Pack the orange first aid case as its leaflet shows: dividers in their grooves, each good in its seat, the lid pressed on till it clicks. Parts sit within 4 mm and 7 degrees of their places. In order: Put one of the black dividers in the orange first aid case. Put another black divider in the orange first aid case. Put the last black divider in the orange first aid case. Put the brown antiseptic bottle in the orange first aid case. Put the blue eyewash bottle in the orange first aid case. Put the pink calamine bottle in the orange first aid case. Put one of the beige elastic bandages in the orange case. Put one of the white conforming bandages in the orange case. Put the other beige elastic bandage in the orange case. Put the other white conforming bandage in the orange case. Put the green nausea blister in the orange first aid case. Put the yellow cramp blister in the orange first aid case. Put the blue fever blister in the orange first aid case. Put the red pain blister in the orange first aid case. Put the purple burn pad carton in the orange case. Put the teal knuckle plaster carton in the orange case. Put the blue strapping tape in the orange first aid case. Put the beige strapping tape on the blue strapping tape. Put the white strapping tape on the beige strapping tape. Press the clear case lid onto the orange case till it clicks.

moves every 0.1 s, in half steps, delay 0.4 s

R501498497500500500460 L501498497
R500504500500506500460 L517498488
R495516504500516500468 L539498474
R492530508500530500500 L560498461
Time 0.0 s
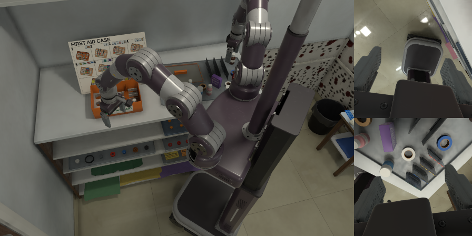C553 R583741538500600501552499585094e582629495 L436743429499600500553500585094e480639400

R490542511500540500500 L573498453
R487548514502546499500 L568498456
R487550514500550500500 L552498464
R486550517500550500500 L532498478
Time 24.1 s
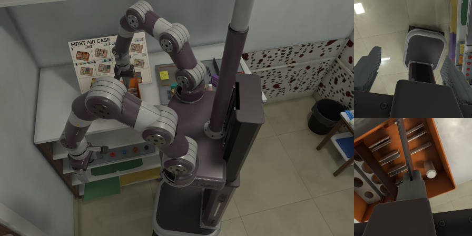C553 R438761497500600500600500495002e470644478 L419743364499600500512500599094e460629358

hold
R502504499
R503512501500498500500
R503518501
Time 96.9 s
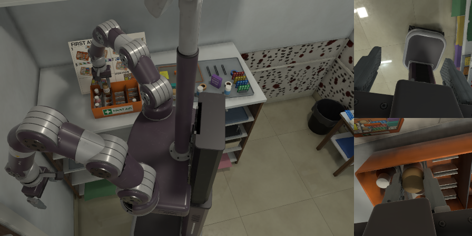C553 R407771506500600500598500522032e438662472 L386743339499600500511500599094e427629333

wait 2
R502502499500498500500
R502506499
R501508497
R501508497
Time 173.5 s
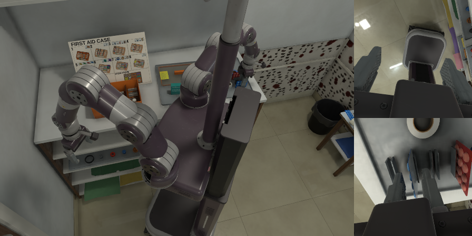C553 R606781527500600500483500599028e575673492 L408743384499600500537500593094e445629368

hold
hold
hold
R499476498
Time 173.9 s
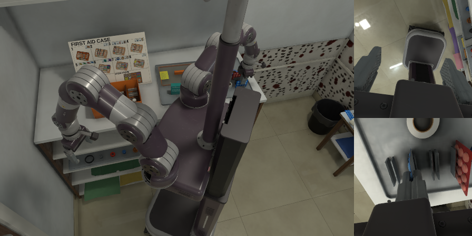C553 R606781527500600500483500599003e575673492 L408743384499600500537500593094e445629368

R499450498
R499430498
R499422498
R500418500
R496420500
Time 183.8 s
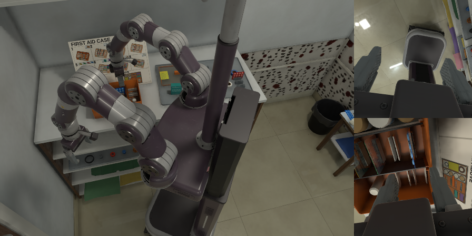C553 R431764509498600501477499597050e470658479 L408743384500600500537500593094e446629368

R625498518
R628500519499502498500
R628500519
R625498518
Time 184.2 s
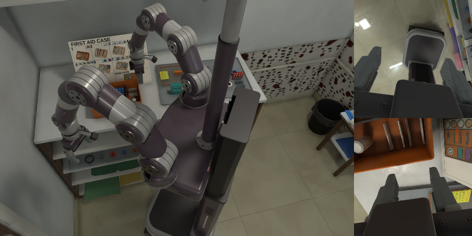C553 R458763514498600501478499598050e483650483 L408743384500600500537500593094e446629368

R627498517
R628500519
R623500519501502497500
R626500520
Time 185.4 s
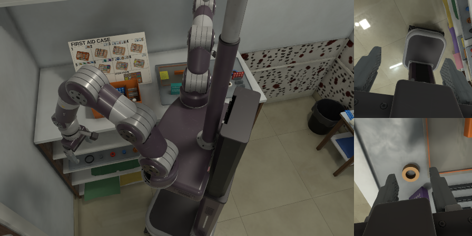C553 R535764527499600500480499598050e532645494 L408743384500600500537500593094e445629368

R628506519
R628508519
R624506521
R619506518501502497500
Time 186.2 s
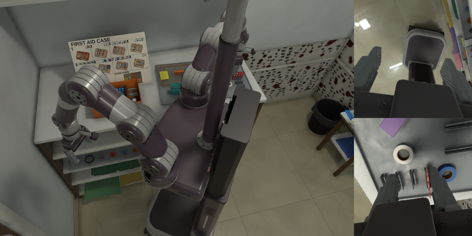C553 R592766537499600500481500598050e563660496 L408743384499600500537500593094e445629368

hold
hold
hold
hold
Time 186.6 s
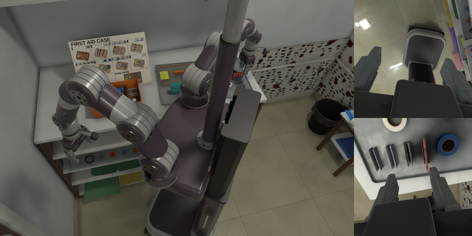C553 R607767539499600500482500598050e572669495 L408743384499600500537500593094e445629368

hold
R497498499
hold
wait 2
R488512514502500499478
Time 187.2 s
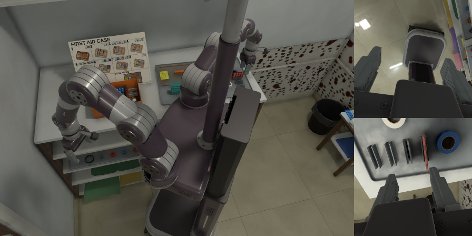C553 R608767539500600500482500598050e572670495 L408743384499600500537500593094e445629368

R479526527
R478536529
R483540522
R490538511
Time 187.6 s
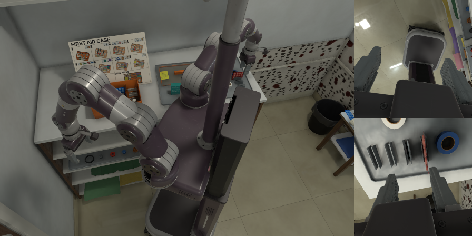C553 R607767540500600500482500598050e572670495 L408743384499600500537500593094e445629368

R496530502
R499524498
R499516498
R499508498
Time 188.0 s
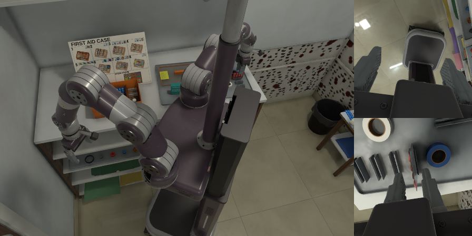C553 R603776546500600500482500598028e570677499 L408743384499600500537500593094e445629368

hold
hold
R499498498500500500472
hold
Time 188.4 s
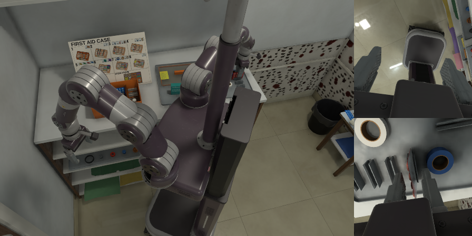C553 R603781546500600500482500598028e570682500 L408743384499600500537500593094e445629368

hold
hold
hold
hold
R501474497
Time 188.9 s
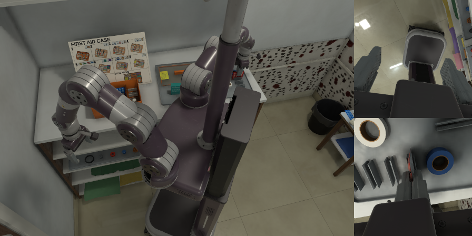C553 R603781546500600500482500598006e570683500 L408743384499600500537500593094e445629368

R501450497
R499430498
R499422498
R499416498
R495420498
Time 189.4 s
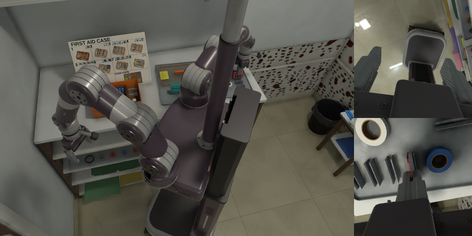C553 R603778546500600501482499598003e570681500 L408743384499600500537500593094e445629368

R468434492
R437448481
R403470472
R379486467
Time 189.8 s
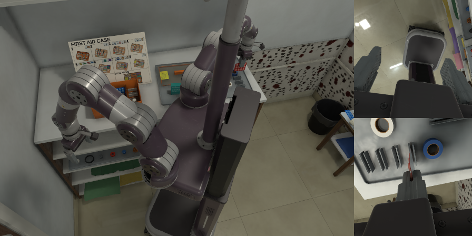C553 R603762546500600501482499598003e569669498 L408743384499600500537500593094e445629368

R371496464
R371498464
R369500465499498503500
R371498464
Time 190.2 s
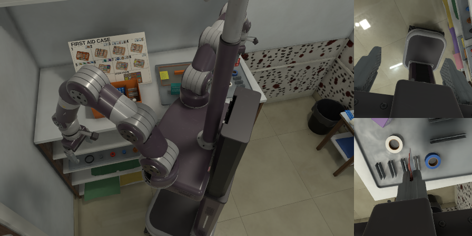C553 R587753542501600501482499598003e561654495 L408743384499600500537500593094e445629368

R370498462
R370498462
R371500464499498503500
R369500465
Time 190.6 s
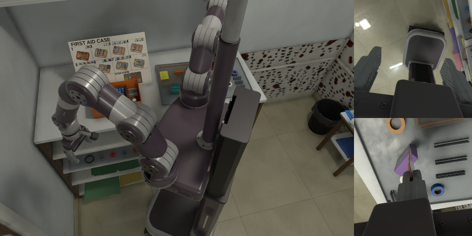C553 R559753535501600501482499598003e546644492 L408743384499600500537500593094e445629368

R369498465
R371498464499498503500
R373500463
R371500464
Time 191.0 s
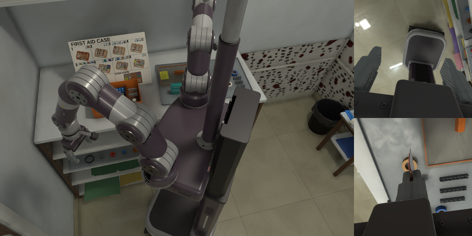C553 R531753527501600501481499598003e531638489 L408743384499600500537500593094e445629368

R374500465
R372500466501498502500
R371502464
R369504465
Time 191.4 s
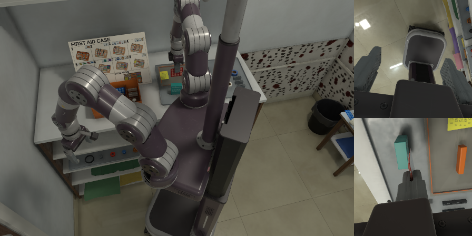C553 R507753521501600501480499598003e514636486 L408743384499600500537500593094e445629368

R371506464
R372506466499498503500
R372506466
R372506466
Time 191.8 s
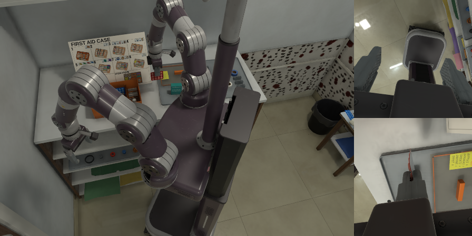C553 R476754513501600501479499598003e498638481 L408743384499600500537500593094e445629368

R378506465
R389506469
R416504477
R445502484
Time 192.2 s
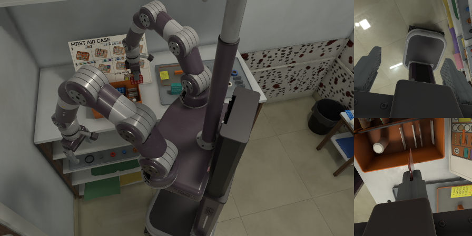C553 R448755505501600501478499598003e482643477 L408743384499600500537500593094e446629368

R473500492
R492498497501498502500
hold
hold
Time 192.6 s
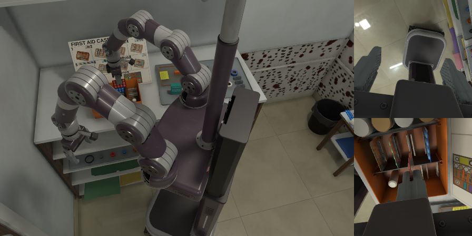C553 R427757500500600501479500598003e470651473 L408743384499600500537500593094e446629368

hold
hold
hold
R504498498
hold
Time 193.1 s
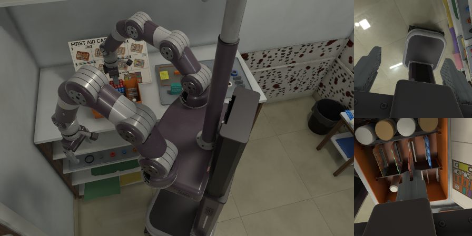C553 R425757499500600501478499597003e469653472 L408743384500600500537500593094e446629368

R502498499
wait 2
R502508499
R501520497
R503534497
R504544498
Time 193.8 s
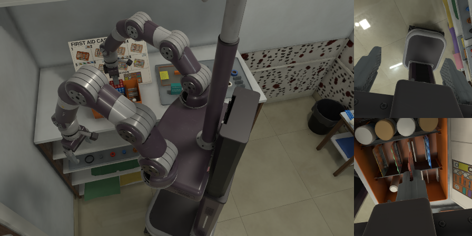C553 R425757499500600501478499597003e469653472 L408743384499600500537500593094e446629368

R502550499
R502548499
R503538497
R503526497
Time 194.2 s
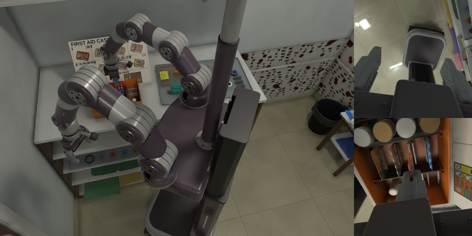C553 R425760499500600501478499597003e468656473 L408743384499600500537500593094e446629368

R502512499
R502502499
hold
hold
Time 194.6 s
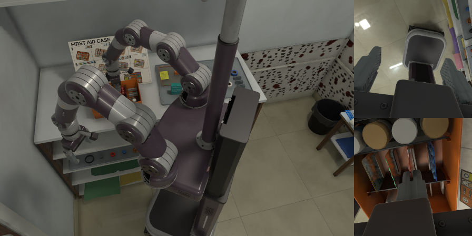C553 R425771499500600501478499597003e465663474 L408743384499600500537500593094e446629368

R502498499
R502502499
R502508499
R502510499501498502500
R501510497
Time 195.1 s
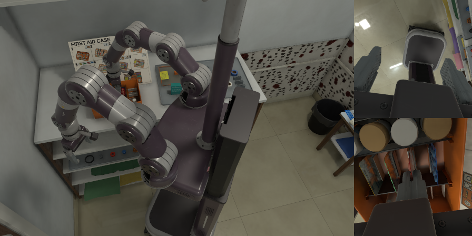C553 R425773499500600501478499597003e465664474 L408743384499600500537500593094e446629368

R501508497
R501508497
R502508499
R502510499
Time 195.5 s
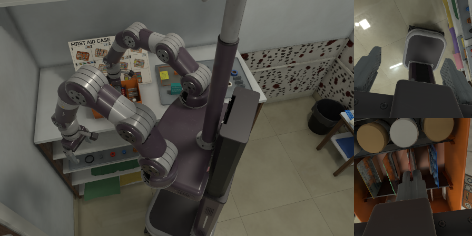C553 R425775499499600501477499597003e464665475 L408743384500600500537500593094e446629368

R502510499
R502510499
R502508499
R501508497
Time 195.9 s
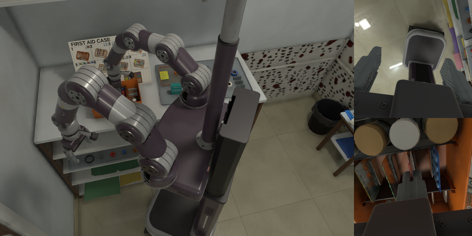C553 R425778499499600501477499597003e464667475 L408743384499600500537500593094e446629368

R501508497
hold
hold
R502498499
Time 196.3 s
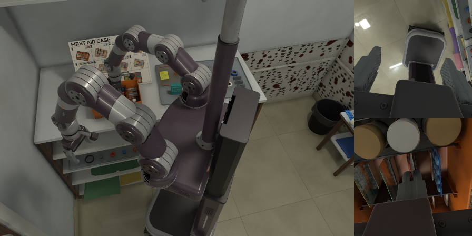C553 R425780499499600501477499597003e464669475 L408743384499600500537500593094e446629368

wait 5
R502498499500500500510
R502498499500500500509
hold
hold
hold
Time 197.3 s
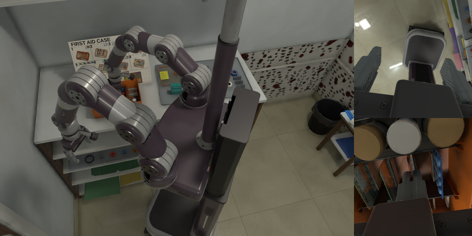C553 R425781499499600501477499597003e463670475 L408743384500600500537500593094e446629368

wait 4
R502478499
R502456499
R502440499
R506434499500500500538
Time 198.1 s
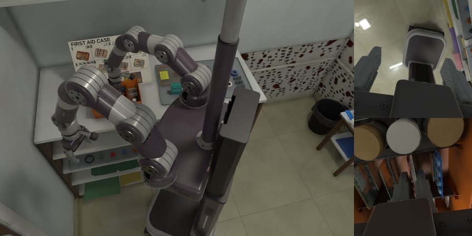C553 R425781499499600501477499597012e463670475 L408743384500600500537500593094e446629368

R530438504500504500500
R559450511500510500500
R592472517497516499500
R616490522497522499500
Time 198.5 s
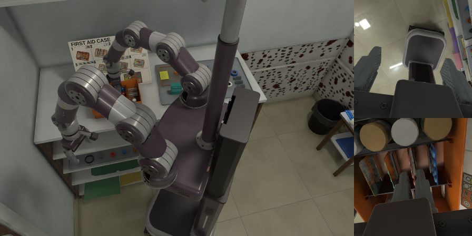C553 R425772499499600501477498597012e465664474 L408743384500600500537500593094e446629368

R626498524499522498500
R628498523499522498500
R628500523499522498500
R628500523501524497500
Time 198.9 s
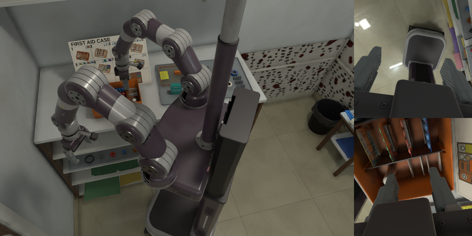C553 R440763502498600501486499599050e473652475 L408743384500600500537500593094e446629368

R630500525501524497500
R628500523499522498500
R628500523499522498500
R628500523501522497500
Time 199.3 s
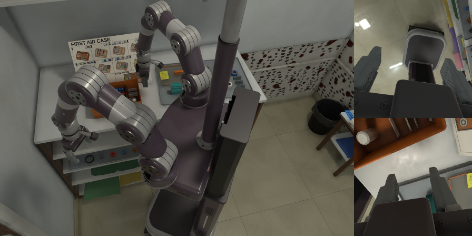C553 R467763508498600500502500600050e487646481 L408743384500600500537500593094e446629368

R626500524501522497500
R626500524499524498500
R626502524499524498500
R628504523500522496500
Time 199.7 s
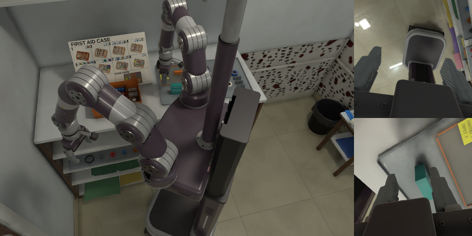C553 R494764514498600500519500598050e503643487 L408743384500600500537500593094e445629368

R628504523500522496500
R628506525501522497500
R628506525501522497500
R628508523500524496500
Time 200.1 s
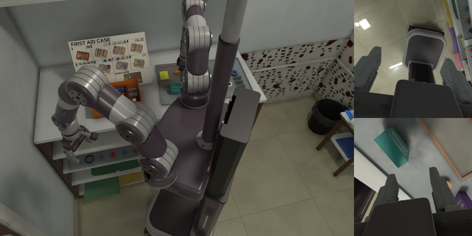C553 R521764520498600500535501594050e521643491 L408743384500600500537500593094e445629368

R619508523498522496500
R609506521499518498500
R582504515501514497500
R554502509501510497500
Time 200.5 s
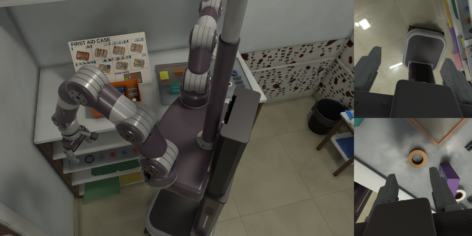C553 R545765525498600500548501588050e539646494 L408743384500600500537500593094e445629368

R528500503
R509498501501502497500
R501500497
hold
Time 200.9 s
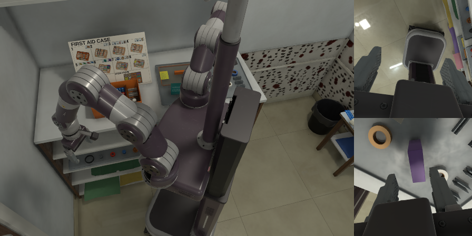C553 R568767530499600500560501580050e552652495 L408743384499600500537500593094e445629368

hold
hold
R494506501500500500497
R486514504500502500500
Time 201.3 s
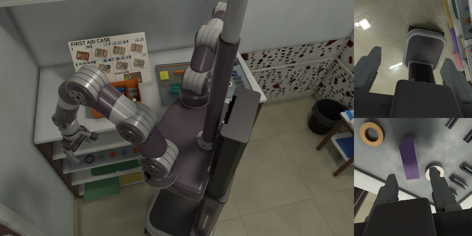C553 R570767530500600500562500579050e553653495 L408743384499600500537500593094e445629368

R487522506
R491528504
R496532500
R499532498
R499518498
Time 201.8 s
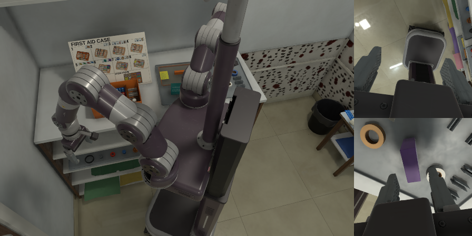C553 R569769531500600500562500578047e553654496 L408743384499600500537500593094e445629368

hold
R501498497
R501498497500502500465
hold
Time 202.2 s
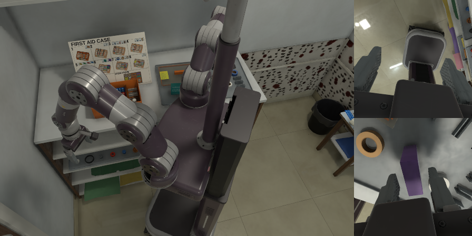C553 R568776532500600500562500578047e553660498 L408743384499600500537500593094e445629368

hold
hold
hold
hold
